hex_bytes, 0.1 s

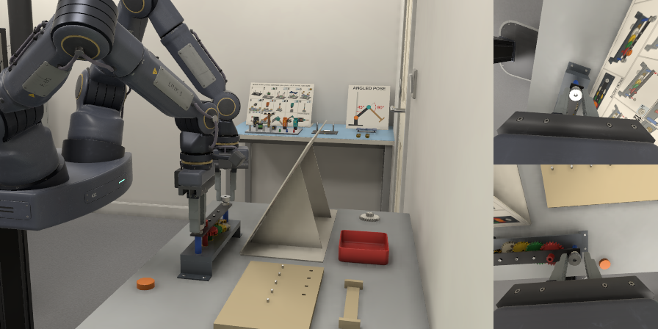R -100 367 1141, 0 100 0, -20 0 -98, 31. L -50 366 1362, 0 100 0, 100 0 1, 22. Base. Camera 1257, 0 21 98, 100 -1 0

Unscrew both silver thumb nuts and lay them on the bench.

800800800800800800B73800800800800800800A92800800800
